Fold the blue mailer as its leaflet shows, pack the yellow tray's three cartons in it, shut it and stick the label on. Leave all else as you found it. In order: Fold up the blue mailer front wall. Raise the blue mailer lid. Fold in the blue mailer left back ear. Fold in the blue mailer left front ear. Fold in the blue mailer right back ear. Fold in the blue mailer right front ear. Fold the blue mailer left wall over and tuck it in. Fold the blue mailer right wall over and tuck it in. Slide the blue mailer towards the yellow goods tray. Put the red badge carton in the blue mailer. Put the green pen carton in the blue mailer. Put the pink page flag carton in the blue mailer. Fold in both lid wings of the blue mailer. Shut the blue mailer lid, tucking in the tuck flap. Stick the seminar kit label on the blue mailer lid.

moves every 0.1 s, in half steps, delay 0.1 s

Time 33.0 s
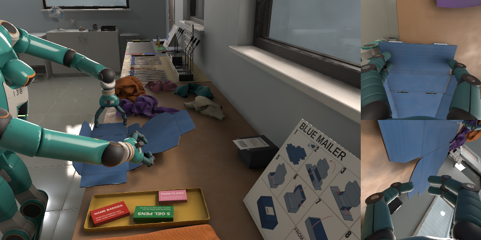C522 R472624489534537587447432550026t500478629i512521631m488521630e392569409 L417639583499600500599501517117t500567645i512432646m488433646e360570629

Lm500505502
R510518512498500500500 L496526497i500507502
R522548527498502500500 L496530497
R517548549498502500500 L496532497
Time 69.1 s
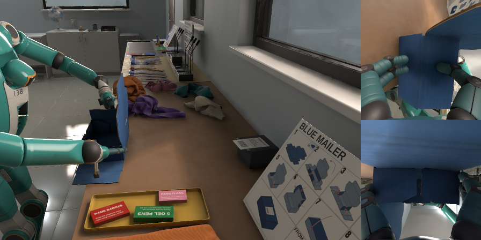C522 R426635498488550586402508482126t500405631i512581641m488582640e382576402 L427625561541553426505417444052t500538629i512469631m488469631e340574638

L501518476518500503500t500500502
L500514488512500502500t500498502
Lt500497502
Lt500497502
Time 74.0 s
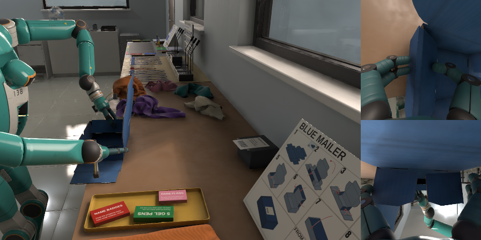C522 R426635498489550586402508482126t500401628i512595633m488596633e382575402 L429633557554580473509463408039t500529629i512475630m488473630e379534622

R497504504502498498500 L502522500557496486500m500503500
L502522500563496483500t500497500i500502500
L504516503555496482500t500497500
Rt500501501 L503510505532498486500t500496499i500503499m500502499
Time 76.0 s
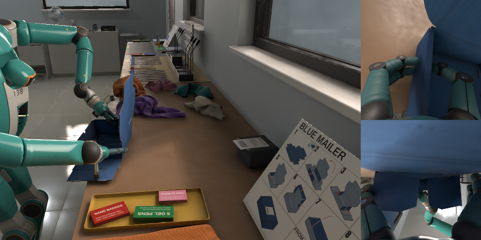C522 R426636498488549586402509482126t500402629i512597632m488598632e381576402 L432634559570569482509466406012t500516628i512490628m488484630e379542621

R498498502 Lt500489495i500506498m500512495
Lt500489494i500507497m500513494
Lt500488493i500508496m500514493
hold
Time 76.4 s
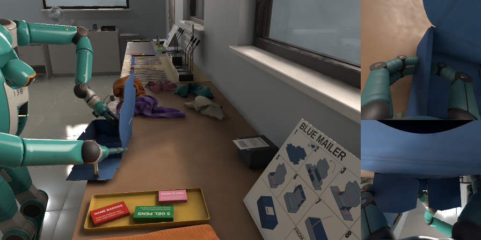C522 R426635499488550586402509482126t500402629i512597632m488598632e381576402 L432635560570569482509467406011t500515629i512490629m488484630e379542621

Lt500487492i500509495m500515492
L500500498488500500500
L500498498474500498500
L500496500470500498500t500486491i500510495m500516492
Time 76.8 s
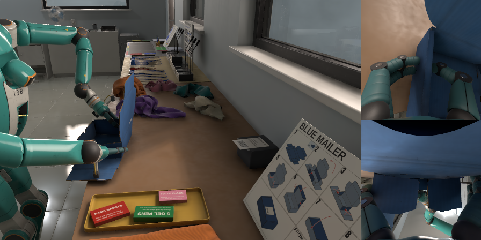C522 R426635498488549586402509482126t500402629i512597632m488598632e381576402 L432634559571567476508459409010t500515629i512492628m488484630e376544624

L498496500474500498500
R498502500 L498498500482500497500i500507497
Rt500500501 L500498498
hold
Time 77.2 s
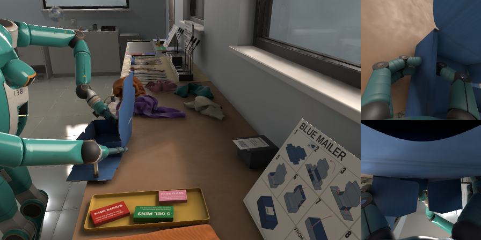C522 R425635498488550586402509482126t500401629i512597632m488598632e381576402 L432634559571563469507449414009t500515630i512493628m488484630e372547628

Rt500501501
Ri500501500
Rt500503502
hold
L500500498504498503500t500487491i500504498m500514494
Ri500499500 L500504498520498503500t500488492i500503498m500513494
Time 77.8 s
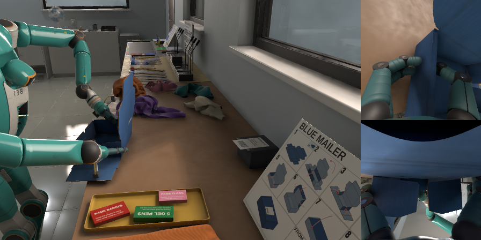C522 R425635498489549586402509482126t500401629i512599631m488598632e381576402 L432634559571563469507450414009t500515630i512493628m488484630e372547628

Rt500503502 L500508498530500502500t500490493i500502499m500512495
Rt500505504i500498501m500498501 L500510498534500505500t500491494i500502499m500512494
L498512500536500505500t500493495m500510495
Rt500504503 L496514499536500505500t500494496
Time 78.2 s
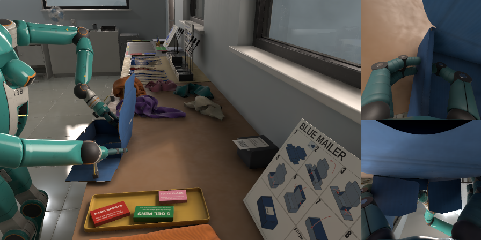C522 R425636498488549586402508482126t500403630i512598631m488597633e381576402 L433635559570570485509471405007t500513628i512492628m488487630e380542620

Rt500502501i500499501 L496516499536500505500t500494497m500507496
Rt500501500m500502499 L496520499536500505500t500495498m500506497
Rt500499500i500500501 L496524501528500504500m500505498
Rt500499500m500502499 L496526501t500496499m500504499
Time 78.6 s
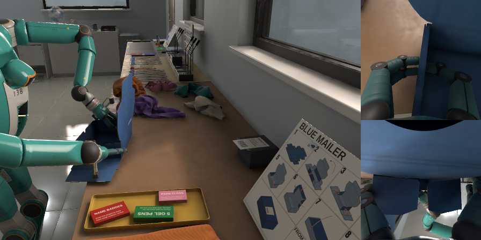C522 R425636498488549586402508482126t500403630i512598632m488597632e381576402 L433637559569573505509498400005t500513627i512491629m488489628e389539605

Rt500501501i500498501m500499500 L495526503504498503500
Rt500503502i500497502m500498501 L495524503
hold
L495520503
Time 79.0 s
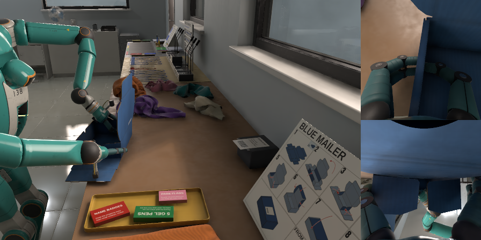C522 R425636498488549586402508482126t500403630i512598632m488596633e381576402 L433639559568573506510499400005t500513628i512491629m488489628e390540604

Rt500501501i500499501
Rm500501499
Ri500499500
Lt500496498i500503499m500503499
Rt500501500m500501499 L495520503
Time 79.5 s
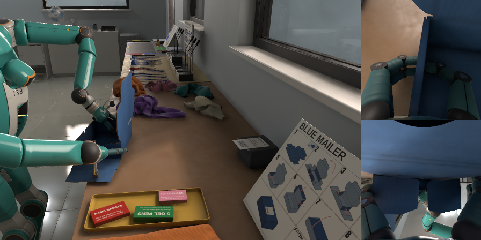C522 R425636498488549586402508482126t500403630i512598632m488597632e381576402 L433639559567574506510499400006t500513628i512491629m488489628e390540604

L495524503
Ri500501500 L495524503m500502500
Rm500502499 L495526503
Rt500500501 Lt500497499
